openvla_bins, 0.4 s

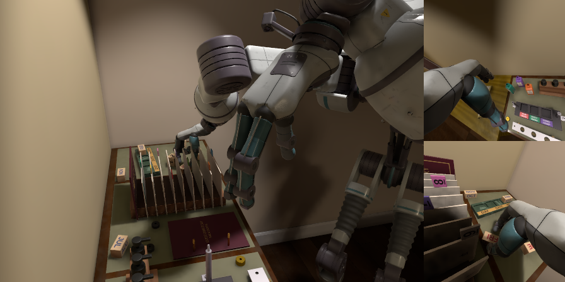R -109 81 1254, -13 97 21, -85 -22 48, 22, tips 21 28 153, 23 86 155, 9 54 93. L 77 38 438, 0 91 42, 63 -33 71, 119, tips 21 14 152, 30 -130 154, 6 -130 154. Base. Camera 650, 0 -91 -42

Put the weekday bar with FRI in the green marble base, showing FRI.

128 138 132 128 128 128 25 128 132 128 129 122 128 128 128 128 128 128 128 128 128 128 255 128 128 128 128 128 128 128 128 128 128 128 128
